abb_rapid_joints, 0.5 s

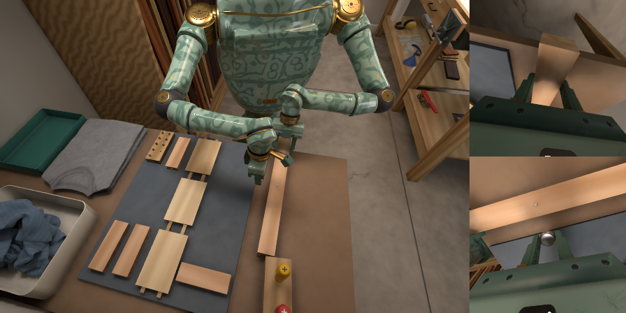R joints 77 26 -78 93 106 -110 -149, 503 -92 894, 4 4 -100, 94 -35 2, 30. L joints 64 22 -91 124 72 -113 116, 364 21 841, 34 -12 -93, 32 95 0, 50. Torso joints 313. Base. Camera 913 -185 1569, -60 2 -80, 8 100 -3
T_ROB_R: MoveAbsJ [77.3,25.5,-77.9,93.2,105.9,-110.0,-149.1], vmax, fine, tool0;
T_ROB_R: g_MoveTo 30.2;
T_ROB_L: MoveAbsJ [63.6,22.3,-90.5,123.7,72.1,-113.0,116.4], vmax, fine, tool0;
T_ROB_L: g_MoveTo 49.6;
Set_torso [312.5];
Set_base [0.0,0.0,0.0];

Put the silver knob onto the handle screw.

T_ROB_R: MoveAbsJ [77.1,23.2,-78.7,90.2,107.8,-113.3,-159.7], vmax, fine, tool0;
T_ROB_R: g_MoveTo 20.4;
T_ROB_L: MoveAbsJ [63.5,22.3,-90.6,123.6,72.1,-113.0,116.2], vmax, fine, tool0;
T_ROB_L: g_MoveTo 39.5;
Set_base [-0.2,0.1,0.0];
